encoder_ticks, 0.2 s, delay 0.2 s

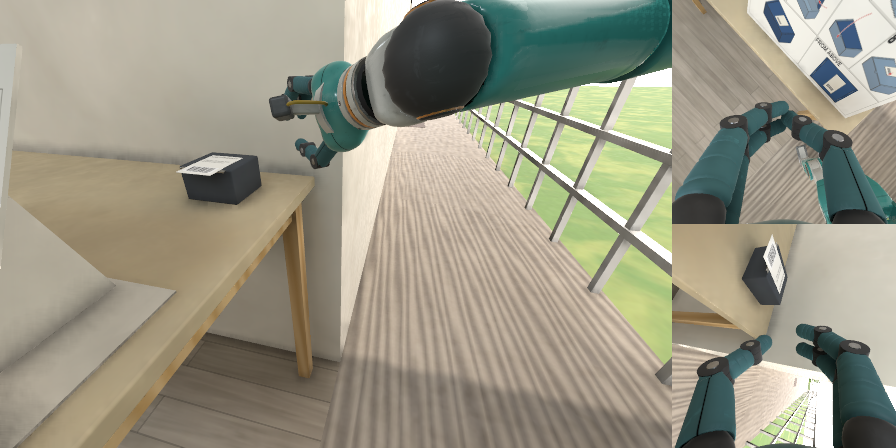R joints 36 76 -47 137 -5 -78 93, 494 -323 974, 92 -20 -34, 33 -8 94, 26, tips 0 -22 145, 12 21 147, -12 21 146. L joints 101 88 -89 131 -103 59 -34, 448 236 1009, 45 -13 -89, -26 -97 1, 0, tips 0 6 145, 12 -3 146, -12 -4 146. Torso joints 476. Base. Head -46 30. Camera 171 -65 1053, 60 -62 -50, -72 -70 0
2453,2914,1515,3607,1986,1166,3101,26,0,-22,145,12,21,147,-12,21,146,3202,3055,1039,3543,878,2719,1665,0,0,6,145,12,-3,146,-12,-4,146,476,0,0,2048,1526,2390

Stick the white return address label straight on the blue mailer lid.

2475,2848,1506,3561,1970,1143,3092,26,0,-22,145,12,21,147,-12,21,146,3201,3054,1038,3540,879,2718,1663,0,0,4,144,12,-1,145,-12,-3,146,476,0,0,2048,1527,2390
